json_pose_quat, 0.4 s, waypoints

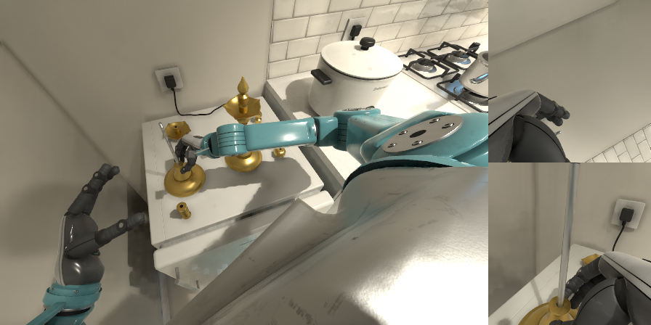R 490 -150 81, 18 54 -82, 96 -26 4, 29, tips 16 25 124, 22 69 126, 4 67 125. L 347 -6 278, 0 -94 35, -100 0 0, 96, tips 15 12 123, 21 -106 124, 4 -106 125. Base. Head -43 53. Camera 104 -50 562, 44 -40 -80, -68 -74 0
{"right": {"position": [0.490, -0.150, 0.081], "rotation": [0.166, -0.754, -0.584, -0.249], "gripper": 0.029, "thumb": [0.016, 0.025, 0.124], "index": [0.022, 0.069, 0.126], "middle": [0.004, 0.067, 0.125]}, "left": {"position": [0.347, -0.006, 0.278], "rotation": [0.581, 0.405, -0.404, 0.579], "gripper": 0.096, "thumb": [0.015, 0.012, 0.123], "index": [0.021, -0.106, 0.124], "middle": [0.004, -0.106, 0.125]}, "base": [0.000, 0.000, 0.000], "head": [-0.743, 0.929]}

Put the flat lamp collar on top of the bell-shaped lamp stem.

{"right": {"position": [0.487, -0.181, 0.114], "rotation": [0.142, -0.772, -0.575, -0.229], "gripper": 0.079, "thumb": [0.016, -0.003, 0.124], "index": [0.021, 0.096, 0.125], "middle": [0.004, 0.096, 0.125]}, "head": [-0.741, 0.928]}
